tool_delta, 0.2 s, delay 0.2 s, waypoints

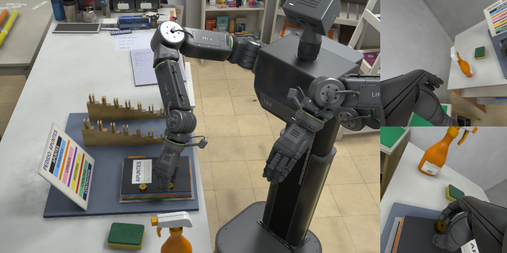R -51 928 795, 1 100 3, -49 3 -87, 26, tips 12 20 104, 19 58 105, 5 58 105, -8 34 50, -18 34 45. L 224 684 649, 0 100 0, 75 0 66, 81, tips 13 10 103, 18 -89 104, 3 -90 105, -11 -90 102, -24 -88 86. Base. Camera 990, 1 66 75, 100 -1 0

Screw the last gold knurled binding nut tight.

R500502498497499400501t501500500i500500500m500500500r500500504l500499503 L500500500500500500500 B500500500
